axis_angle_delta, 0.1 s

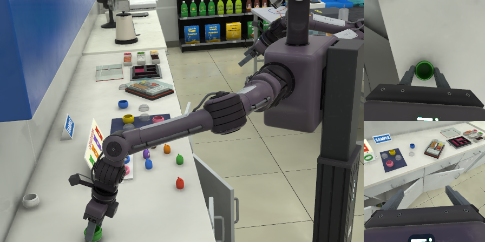R 404 -369 1109, 75 8 -66, 21 -97 11, 110. L 395 706 891, 34 10 -94, 28 -96 0, 50. Base. Camera -407 1484 1664, 49 -78 -39, -86 -51 -6

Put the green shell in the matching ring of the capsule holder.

right position: 0.0 0.0 0.0; rotation: 0.97 -0.26 -0.02 0.1
left position: 0.0 0.0 0.0; rotation: 0.43 -0.35 0.83 0.1; gripper: 4.3
